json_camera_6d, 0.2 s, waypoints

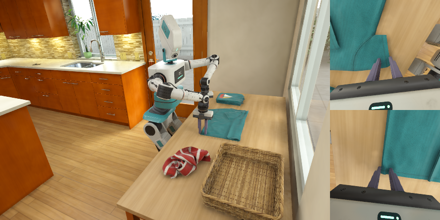R 266 156 1430, 7 90 42, 90 13 -43, 30. L 341 3 1744, 7 90 42, -99 10 -5, 30. Base. Camera 1558, -8 -90 -42
{"right": {"position": [0.266, 0.156, 1.430], "rotation": [0.440, -0.406, 0.801, 0.895, 0.129, -0.426], "gripper": 0.030}, "left": {"position": [0.341, 0.003, 1.744], "rotation": [0.085, 0.414, -0.906, -0.994, 0.104, -0.046], "gripper": 0.030}, "base": [0.000, 0.000, 0.000]}

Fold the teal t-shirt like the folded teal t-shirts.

{"right": {"position": [0.266, 0.158, 1.431], "rotation": [0.446, -0.408, 0.797, 0.892, 0.131, -0.432], "gripper": 0.030}, "left": {"position": [0.342, 0.007, 1.746], "rotation": [0.076, 0.410, -0.909, -0.995, 0.093, -0.041], "gripper": 0.030}, "base": [-0.001, 0.000, 0.000]}
